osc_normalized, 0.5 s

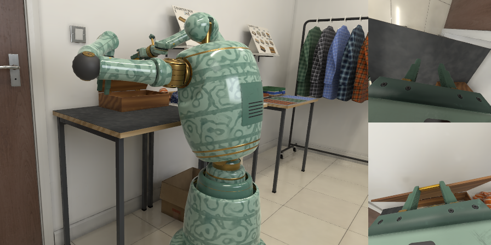R 669 -35 1084, 96 0 -28, 0 -100 0, 50. L 452 333 941, 20 -1 -98, 98 0 20, 45. Base. Camera -647 1052 1094, 64 -74 -22, -75 -66 4

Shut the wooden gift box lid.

[-0.148, 0.005, -0.092, -0.003, 0.059, 0.002, 0.17, 0.000, 0.000, 0.000, 0.000, 0.000, 0.000, 0.18, 0.000, 0.000, 0.000]
